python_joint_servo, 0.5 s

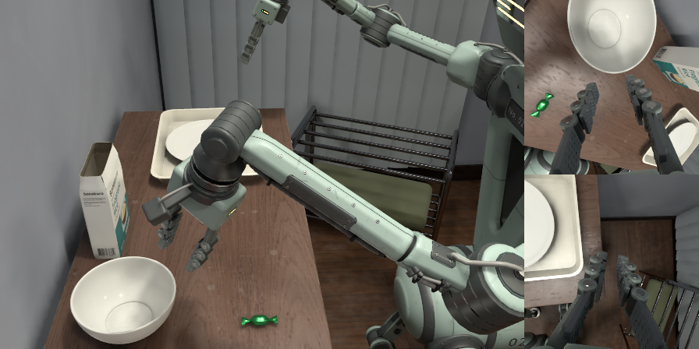R joints 89 60 -55 90 -110 108 35, 614 -430 950, 38 -15 -91, -26 -96 5, 15. L joints 93 37 -63 64 -96 94 80, 730 245 927, 32 -25 -91, 75 -53 40, 40. Torso joints 216. Camera 649 819 1443, -5 -82 -56, -100 6 0
right.servo_j([1.551, 1.052, -0.954, 1.563, -1.925, 1.880, 0.605])
right.gripper.move(0.015)
left.servo_j([1.625, 0.648, -1.092, 1.108, -1.677, 1.640, 1.397])
left.gripper.move(0.040)
torso.move(0.216)

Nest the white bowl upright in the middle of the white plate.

right.servo_j([1.567, 1.059, -0.977, 1.563, -1.913, 1.870, 0.608])
left.servo_j([1.641, 0.692, -1.131, 1.053, -1.737, 1.668, 1.459])
torso.move(0.217)
